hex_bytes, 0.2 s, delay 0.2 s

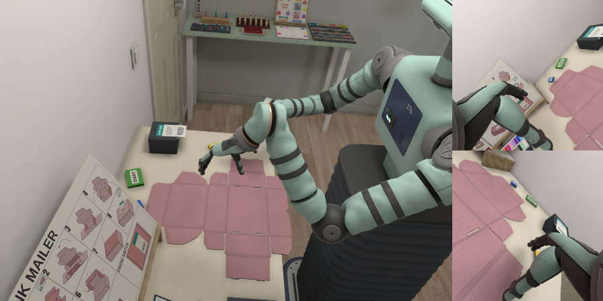R 110 830 993, 7 100 -1, -100 7 4, 81, tips 13 -10 103, 18 89 104, 3 90 105. L 26 608 645, 1 100 1, 100 -1 -4, 81, tips 13 10 103, 18 -89 104, 3 -90 105. Base. Camera 907, 4 64 77, 100 -6 0

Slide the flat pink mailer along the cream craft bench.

8008008008008008000008008008008008008008008008006838C8BAD7C48197E4000800800800800800800800800800800800800
